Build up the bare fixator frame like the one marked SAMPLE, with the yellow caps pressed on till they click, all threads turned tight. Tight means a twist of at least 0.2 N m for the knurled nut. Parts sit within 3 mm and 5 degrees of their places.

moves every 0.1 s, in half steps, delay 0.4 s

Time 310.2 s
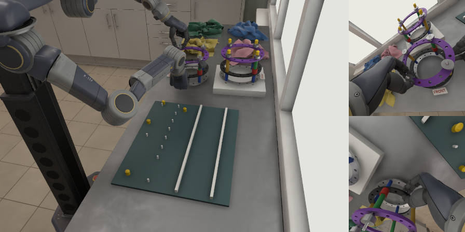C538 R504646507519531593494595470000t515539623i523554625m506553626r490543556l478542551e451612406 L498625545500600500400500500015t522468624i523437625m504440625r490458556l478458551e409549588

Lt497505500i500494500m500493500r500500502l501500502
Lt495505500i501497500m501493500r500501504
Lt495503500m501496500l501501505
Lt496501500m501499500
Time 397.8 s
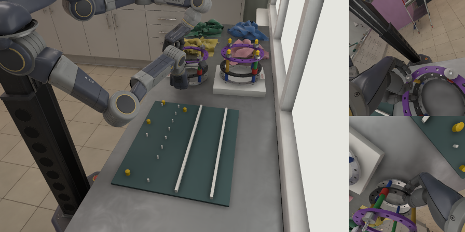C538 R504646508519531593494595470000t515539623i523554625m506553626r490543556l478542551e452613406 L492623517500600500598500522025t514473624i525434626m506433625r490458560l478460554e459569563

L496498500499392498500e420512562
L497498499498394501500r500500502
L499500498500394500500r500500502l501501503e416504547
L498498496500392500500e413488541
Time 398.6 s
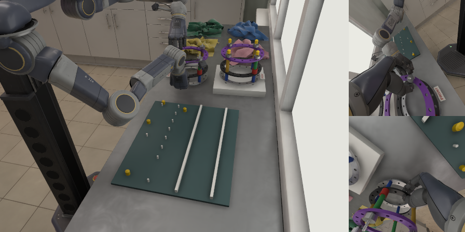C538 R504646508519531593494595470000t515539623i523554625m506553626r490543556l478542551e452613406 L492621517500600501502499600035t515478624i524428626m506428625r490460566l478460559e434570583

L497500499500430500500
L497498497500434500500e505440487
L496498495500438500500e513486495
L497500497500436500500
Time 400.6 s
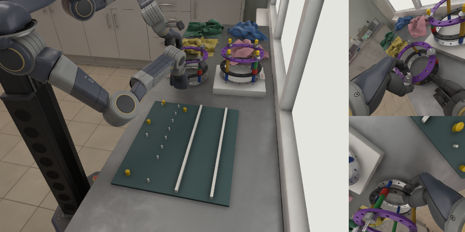C538 R504646508519531593494595470000t515539623i523554625m506553626r490543556l478542551e452613406 L492624517500600500449500414035t515478624i524428626m506428625r490460566l479461560e455553565

Lt500496500i500504500m500505500
Lt500496500i500505500m500505500
Lt500501500i500505500m500505500
Lt500499500i500501500m500501500
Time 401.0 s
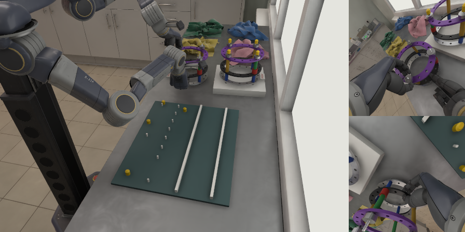C538 R504646508519531593494595470000t515539623i523554625m506553626r490543556l478542551e452613406 L492624517500600499449500414025t515474624i524434625m506433625r490460566l479461560e455553565

Lt500493498i499501499m500502498r500500499l500500499
Lt500490498r500500497l500500497
L497498499500508500500i500503499m500503499
L497498499500544500500m500504499r500500497
L497498499502584499500i500504499r500500497l501499498e438504559
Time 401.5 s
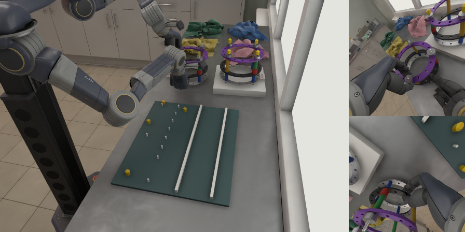C538 R504646508519531593494595470000t514539623i523554625m506553626r490543556l478542551e452613406 L492624517500600500449500414021t515474625i524438626m506437626r490460566l479461560e455553565

L498498501502602499500r500500497l501499498
L498498501500604500500
L497498499500600500500r500499498l500500498e392488559
L497500499499596498500
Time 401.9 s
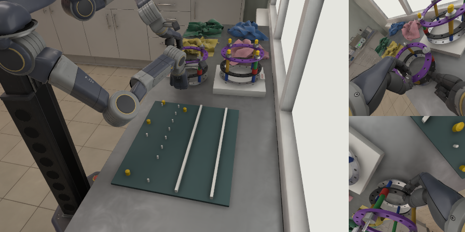C538 R504646508519531593494595470000t514539623i523554625m506553626r490543556l478542551e452613406 L492624517500600500431499428019t515472624i524438625m506437625r490460563l479461557e452552568

L497500499499584498500
L498498501499570498500r499499499l500499499e449508517
L500498500498564501500
L500500500498562501500e482518508
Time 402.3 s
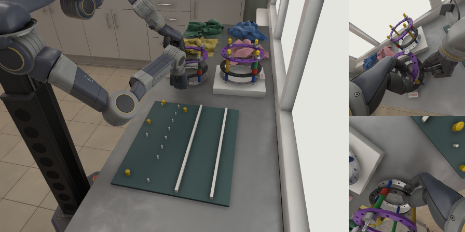C538 R504646508519531593494595470000t515539623i523554625m506553626r490543556l478542551e452613406 L492624517499600501400499496019t516472625i524438625m506437625r490460560l479460554e432551582

L500498500499562498500e491548508
L500498500499562498500
L500498500498564501500
L499498498498574501500
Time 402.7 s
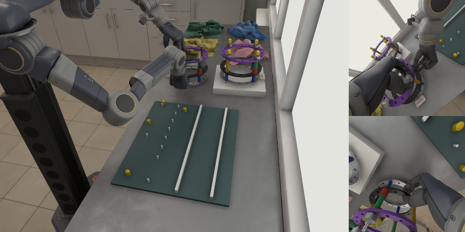C538 R504646508519531593494595470000t514539623i523554625m506553626r490543556l478542551e452612406 L491624517499600501413499548019t516472625i524438625m506437625r490459559l478459553e419551587

L499500498500588500500
L501500497500598500500t497493498r500499499e575544472
L501498497501604502500
L498498496501606502500e596506455
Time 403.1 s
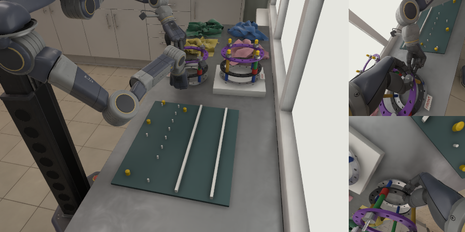C538 R504646508519531593494595470000t515539623i523554625m506553626r490543556l478542551e452613406 L492624518500600500445500584019t517472625i524437625m506437625r490459559l478459553e418562588

L498500496500606500500
L498498496500608500500e592492439
L498498496501608502500
L498498496501606502500e580456432
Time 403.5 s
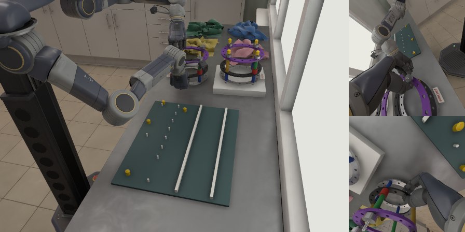C538 R504646508519531593494595470000t515539623i523554625m506553626r490543556l478542551e452612406 L492624518500600501516499599019t516471624i524437625m506437625r490458558l478459553e432572583

L498498494501604502500e568420430
L498498496503574501500e548430443
L498496496501532502500
L497498497500508500500
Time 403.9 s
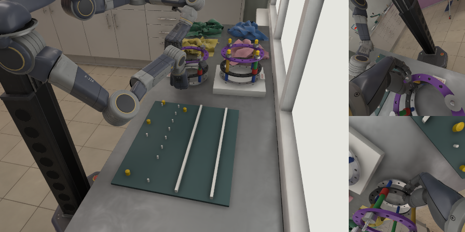C538 R504646508519531593494595470000t515539623i523554625m506553626r490543556l478542551e452612406 L492624518501600499583500556019t516471624i524437625m506437625r490458558l478459553e450571572

hold
hold
L498498496
hold
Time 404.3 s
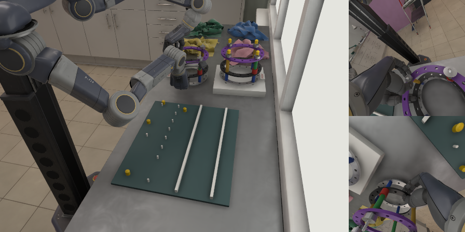C538 R504646507519531593494595470000t515539623i523554625m506553626r490543556l478542551e452613406 L492624517500600500599500516019t515471624i524437625m506437625r490458558l478459553e459559562

hold
Le504522498
Le500546504
Le502550504
Re502500504 Lt499494499e501544497
Lt500497500i500502500m500502500
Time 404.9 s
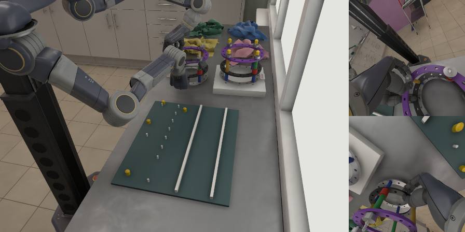C538 R504646507519531593494595470000t515539623i523554625m506553626r490543556l478542551e452613406 L492624517500600500599500516019t515471624i524437625m506437625r490458558l478459553e459559562

L498498496500498500500t500501500i500499500m500499500
L497496497500494500500t500502500i500498500m500498500e500494500
L497492499500490500500t499503500i500497500m500497500e497492503
L497488499500482500500t500504500i500496500m500496500e494494507
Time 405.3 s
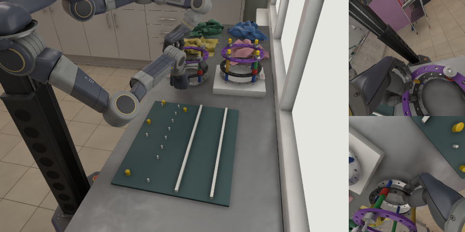C538 R504646507519531593494595470000t515539623i523554625m506553626r490543556l478542551e452613406 L492624517500600500599500516020t515471624i524437625m506437625r490458558l478459553e459568563

L497486499500470500500t500505500i500493500m500494500r500500502l500500502
L497488499500442500500i499495500r500502503
L495494498500412500500r500503504l501503503e451512549
L496498500500398500500r500502504l501502503
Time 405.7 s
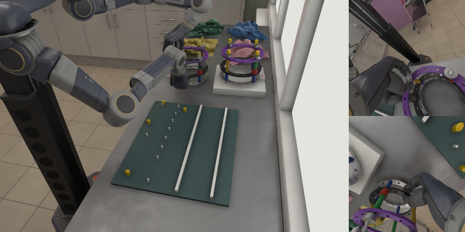C538 R504646508519531593494595470000t515539623i523554625m506553626r490543556l478542551e452613406 L492623517500600500598500520024t516473625i525435626m506434626r490458558l478459553e458568563

L497498499500394500500l500501502e423512559
L497498499500392500500r500500502l500500503
L497500499500394500500r500500502l500500502e409496552
L497500497499394498500
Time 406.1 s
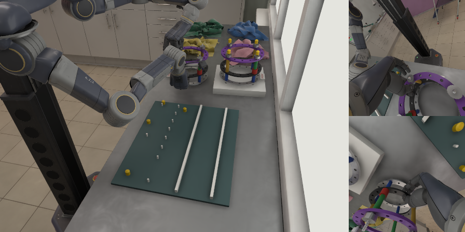C538 R504646508519531593494595470000t515539623i523554625m506552626r490543556l478542551e452613406 L492621517500600500580500560034t515478625i524429626m506429626r490460561l478459555e452569570

L497498497499394498500r500499501l501500501e416472533
L497498497499402498500r500499501
L497498497500416500500
L497500497500424500500e478426499
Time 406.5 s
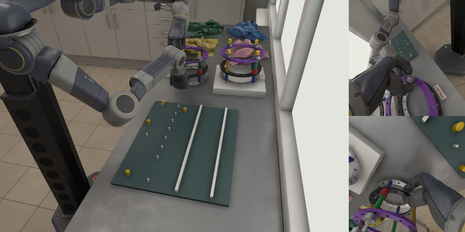C538 R504646508519531593494595470000t515539623i523554625m506553626r490543556l478542551e451613406 L492621518500600500512500599035t515478625i524429626m506428626r490461564l478461559e434570583

L497500497500430500500
L497498497500436500500e502442490
L497498497498440501500e509494496
L497500497500436500500e518540506
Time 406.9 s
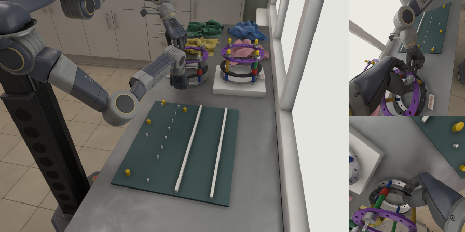C538 R504646508519531593494595470000t515539623i523554625m506553626r490543556l478542551e451613406 L492621518500600500442500582035t515478625i524429626m506428626r490460566l479461560e419561588

L499500498500426500500
L501498497499418498500
L501496497501408497500
L499498498502398499500
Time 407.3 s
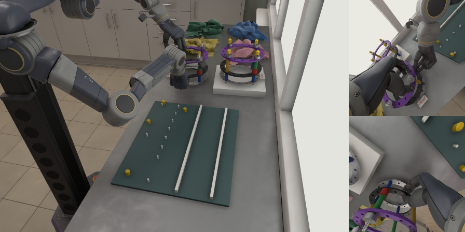C538 R504646508519531593494595470000t515539623i523554625m506553626r490543556l478542551e452613406 L491621517499600500411499545035t515478625i524429626m506428626r490460566l479461560e418550587

L499500498500394500500e616512436
L499500498501394502500e609502423
L497504497503412501500e584486432
L495512498503440501500e553468445
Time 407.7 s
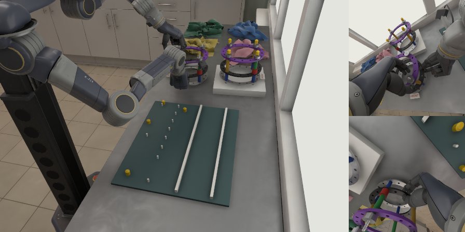C538 R504646508519531593494595470000t515539623i523554625m506553626r490543556l478542551e451613406 L492621517500600499401500485035t515478625i524429626m506428626r490460566l479461560e431557584

L496512500501468502500e527474467
Le510492487
L497500499500498500500
hold
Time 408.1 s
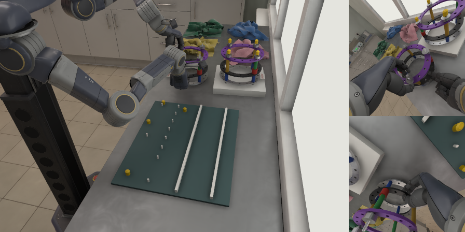C538 R504646508519531593494595470000t514539623i523554625m506553626r490543556l478542551e452613406 L492622517501600499437500422035t515478625i524429626m506428626r490460566l479461560e452557569

Lt500498500i500503500m500503500
Lt500494500i500506500m500506500
Li500506500
Lt499495500i500506500m500506500
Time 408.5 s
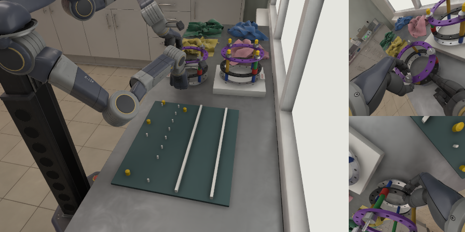C538 R504646508519531593494595470000t515539623i523554625m506553626r490543556l478542551e451613406 L492624517500600500449500414035t515478625i524429626m506428626r490460566l479461560e455554566

Lt499495500i500506500m500506500
Lt499500500i500506500m500506500
Li500507499m500501499
Lt500495499i500502499m500503498
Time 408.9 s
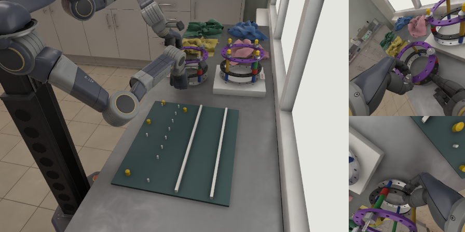C538 R504646508519531593494595470000t515539623i523554625m506553626r490543556l478542551e451613406 L492624517500600500449500414024t516473625i524434626m506434626r490460566l479461560e455554566

L497498497500502500500t501490498i499503499m500504498r500500498l500500498
L497498497500532500500t501492498i499501499r500500497
L497498497500574500500l500500497e446498551
L496498500500598500500t500494499i500503499r500500497
L496498500500604500500t499494499l500499498
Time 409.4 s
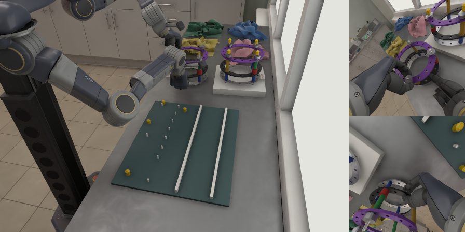C538 R504646508519531593494595470000t514539623i523554625m506553626r490543556l478542551e451613406 L492624517500600500449500414020t515474625i524440626m506437626r490460566l479461560e455554566

L497498499499602498500t498493499r500499498l500499498
L497498499499598498500t498492498i499504499r500499498e399488545
L497498499500588500500r500499498l500499498
L497498499499574498500r500499498
